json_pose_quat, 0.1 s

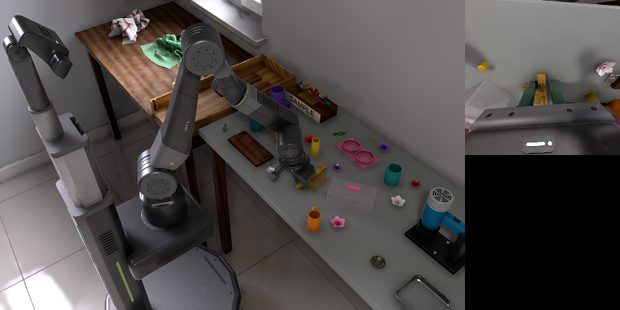R 457 -215 17, 31 3 -95, -13 99 -1, 29. Base. Camera -240 -916 1068, 39 62 -69, 82 -57 -5
{"arm": {"position": [0.457, -0.215, 0.017], "rotation": [0.155, -0.064, 0.986, 0.007], "gripper": 0.029}, "base": [0.000, 0.000, 0.000]}

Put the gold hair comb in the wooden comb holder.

{"arm": {"gripper": 0.010}}
